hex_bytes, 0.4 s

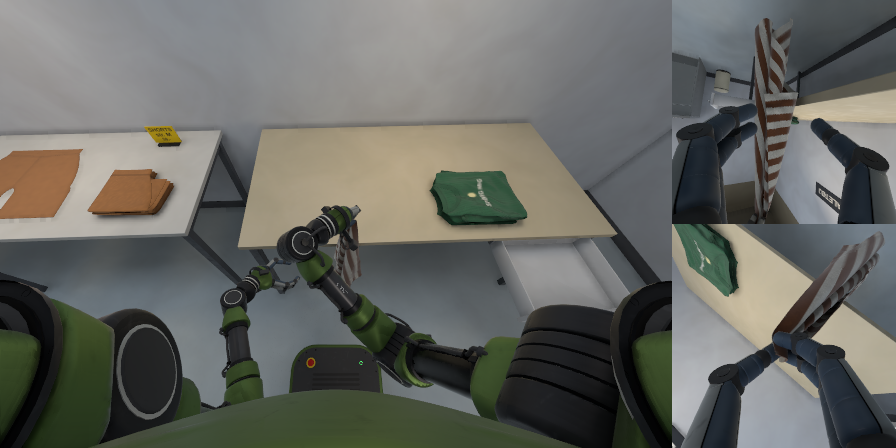R 40 582 388, 34 76 56, -70 60 -39, 0, tips 0 -8 143, 12 -2 144, -12 3 146. L -170 853 329, 78 50 38, -45 0 90, 59, tips 0 39 146, 12 -37 147, -12 -37 147. Base. Head 0 57. Camera 1714, 0 84 54, 100 0 0

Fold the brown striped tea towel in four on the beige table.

800800800800800800FFF800800800800800800800800800800800800800800800873800800800800800800800800800800800800800800
